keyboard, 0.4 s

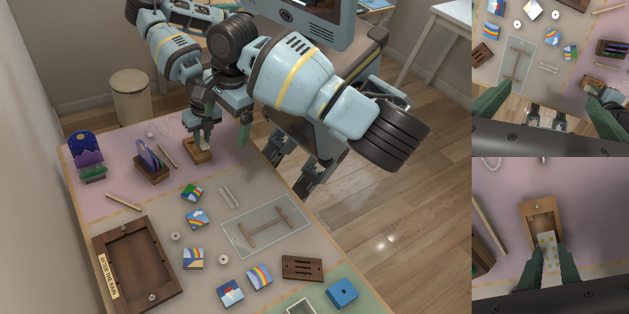R -42 741 733, 1 100 -1, 85 0 53, 23. L 19 495 539, 0 100 0, -63 0 77, 110. Base. Camera 813, 7 74 67, 100 -9 0

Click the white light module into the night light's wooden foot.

R> a13 f9 w12 e2 x23
